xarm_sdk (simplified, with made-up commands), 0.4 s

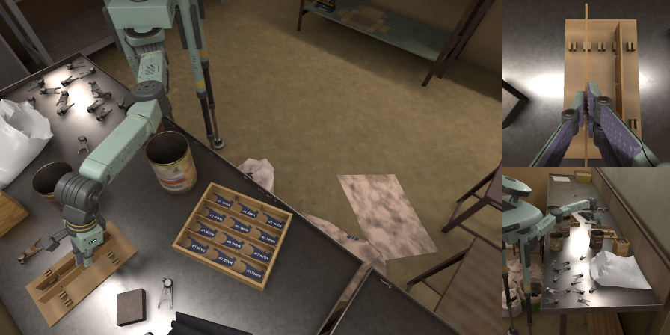R 992 -67 78, 30 -28 -91, -69 -72 0, 2. Base. Camera 1240 362 840, -57 1 -82, 3 100 -1
arm.set_servo_cartesian([992.4, -67.4, 78.1, -179.9, -24.1, -43.8])
arm.set_gripper_position(16)
base.move(0.0, 0.0, 0.0)

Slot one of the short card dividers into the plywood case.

arm.set_servo_cartesian([970.5, -8.4, 104.0, -180.1, -24.4, -40.5])
arm.set_gripper_position(0)
base.move(-0.1, 0.0, 0.0)
